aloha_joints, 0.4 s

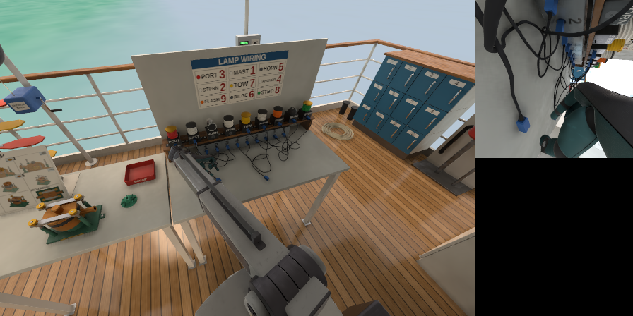R joints -10 79 254 -52 -108 52, 677 -37 70, -69 -35 -63, 44 -90 1, 13, tips 15 25 122, 15 71 123, 6 36 87, -9 31 78, -18 32 70. Torso joints 674. Base. Camera 27 136 836, 64 -31 -71, -44 -90 0
[-0.177, 1.371, 0.254, -0.915, -1.892, 0.915, 0.14, 0.015, 0.025, 0.122, 0.015, 0.071, 0.123, 0.006, 0.036, 0.087, -0.009, 0.031, 0.078, -0.018, 0.032, 0.070, 0.674, 0.000, 0.000, 0.000]

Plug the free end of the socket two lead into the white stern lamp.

[-0.174, 1.301, 0.250, -0.902, -1.831, 0.961, 0.14, 0.015, 0.025, 0.121, 0.015, 0.071, 0.123, 0.006, 0.036, 0.087, -0.009, 0.031, 0.077, -0.018, 0.032, 0.070, 0.674, 0.000, 0.000, 0.000]
